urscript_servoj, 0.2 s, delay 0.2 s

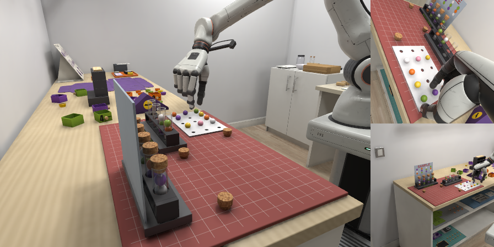R joints 53 24 95 24 73 -121, 512 -364 56, 2 1 -100, 89 45 2, 24, tips 21 35 176, 21 99 178, 9 61 105, -14 57 94, -30 55 85. Torso joints 427. Camera 1007 302 277, -52 -78 -35, -83 56 -2
servoj([0.9228, 0.4150, 1.6535, 0.4141, 1.2672, -2.1195])
rq_move(210)
set_thumb([0.021, 0.035, 0.176])
set_index([0.021, 0.099, 0.178])
set_middle([0.009, 0.061, 0.105])
set_ring([-0.014, 0.057, 0.094])
set_little([-0.030, 0.055, 0.085])
set_torso([0.427])

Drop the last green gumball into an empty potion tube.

servoj([0.9237, 0.4378, 1.6721, 0.4424, 1.2308, -2.1416])
rq_move(224)
set_thumb([0.021, 0.040, 0.176])
set_index([0.021, 0.094, 0.178])
set_middle([0.009, 0.062, 0.105])
set_little([-0.030, 0.055, 0.084])
